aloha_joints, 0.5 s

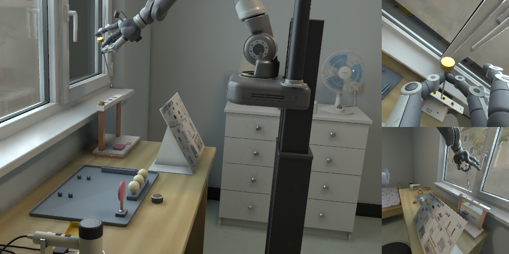R joints 7 19 -19 114 86 30 -56, 712 -168 482, 78 6 -63, 38 -84 39, 0, tips 0 -13 175, 30 95 176, 0 10 177, -30 95 176. Torso joints 898. Base. Camera 85 1724 653, 12 -96 -25, -99 -14 5
[0.115, 0.327, -0.325, 1.996, 1.498, 0.520, -0.973, 0.00, 0.000, -0.013, 0.175, 0.030, 0.095, 0.176, 0.000, 0.010, 0.177, -0.030, 0.095, 0.176, 0.898, 0.000, 0.000, 0.000]

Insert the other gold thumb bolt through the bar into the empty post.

[0.348, 0.524, -0.357, 1.796, 1.425, 0.881, -0.951, 0.00, 0.000, 0.000, 0.170, 0.030, 0.094, 0.176, 0.000, -0.009, 0.168, -0.030, 0.094, 0.176, 0.898, 0.000, 0.000, 0.000]
